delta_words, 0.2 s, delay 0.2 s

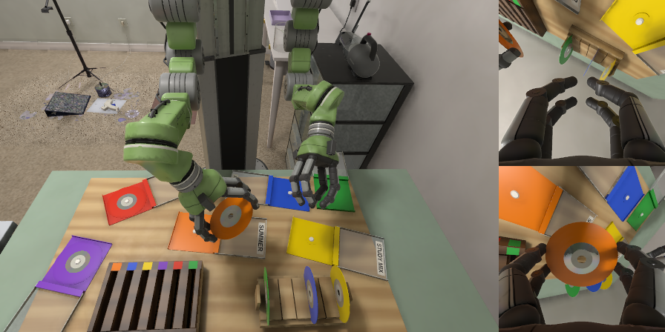R -24 511 304, 48 88 2, 77 -43 47, 102, tips 19 -59 147, 18 59 147, -18 58 147, -18 -58 147. L 159 480 327, -16 47 -87, 89 45 8, 14, tips 18 15 146, 18 -15 146, -18 -15 146, -18 15 146. Base. Camera 662, 3 75 67, 100 -4 0

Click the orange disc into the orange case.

R left 58 down 38 away 17 tipnear 10 ccw 26 tipleft 13 close 15t500504500i500493501m500493501r500507501 L left 6 down 40 near 82 tipaway 13 cw 5 tipright 22 open 1t500499500i500501500m500500500r500500500 B500500500
